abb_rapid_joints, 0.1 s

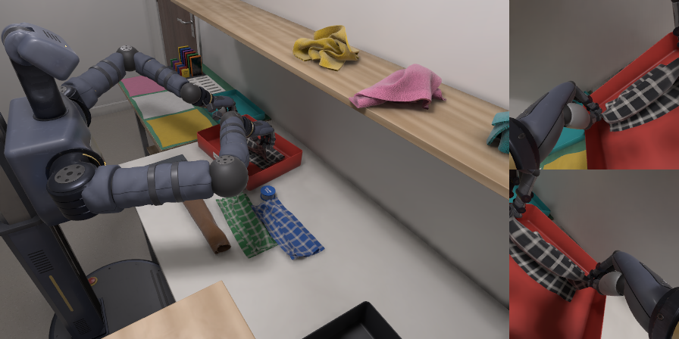R joints 96 27 -100 95 44 -54 68, 653 -22 912, 28 5 -96, 91 32 28, 0, tips 16 46 124, 23 56 127, 6 45 124, -12 47 122, -28 49 109. L joints 101 44 -108 110 39 -69 88, 624 186 912, 29 5 -96, -95 -11 -29, 0, tips 15 -39 125, 22 -50 125, 8 -50 126, -12 -47 121, -27 -49 109. Torso joints 586. Base. Camera 154 -889 1588, 37 69 -62, 89 -47 1
T_ROB_R: MoveAbsJ [95.5,26.7,-100.1,94.9,44.3,-54.0,68.0], vmax, fine, tool0;
T_ROB_R: g_MoveTo 0.0;
T_ROB_R: Set_thumb [16.3,46.0,124.2];
T_ROB_R: Set_index [23.0,56.3,127.2];
T_ROB_R: Set_middle [5.5,45.3,124.3];
T_ROB_R: Set_ring [-12.4,46.9,121.8];
T_ROB_R: Set_little [-27.6,49.2,109.4];
T_ROB_L: MoveAbsJ [101.5,44.4,-107.7,110.2,38.7,-68.6,87.8], vmax, fine, tool0;
T_ROB_L: g_MoveTo 0.0;
T_ROB_L: Set_thumb [14.7,-38.8,125.1];
T_ROB_L: Set_index [21.9,-49.7,125.5];
T_ROB_L: Set_middle [8.0,-49.9,126.4];
T_ROB_L: Set_ring [-12.1,-46.8,121.1];
T_ROB_L: Set_little [-27.2,-48.6,109.0];
Set_torso [586.2];
Set_base [0.0,0.0,0.0];

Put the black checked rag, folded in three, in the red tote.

T_ROB_R: MoveAbsJ [94.4,27.7,-100.4,97.8,43.2,-55.4,69.5], vmax, fine, tool0;
T_ROB_R: g_MoveTo 0.2;
T_ROB_R: Set_thumb [19.7,79.2,105.9];
T_ROB_R: Set_index [18.9,32.1,116.2];
T_ROB_R: Set_middle [4.6,38.0,120.6];
T_ROB_R: Set_ring [-12.4,47.4,121.8];
T_ROB_L: MoveAbsJ [100.3,45.1,-107.8,112.5,38.4,-69.9,89.1], vmax, fine, tool0;
T_ROB_L: g_MoveTo 0.1;
T_ROB_L: Set_thumb [19.5,-76.7,105.4];
T_ROB_L: Set_index [18.3,-28.2,115.2];
T_ROB_L: Set_middle [4.8,-37.5,119.6];
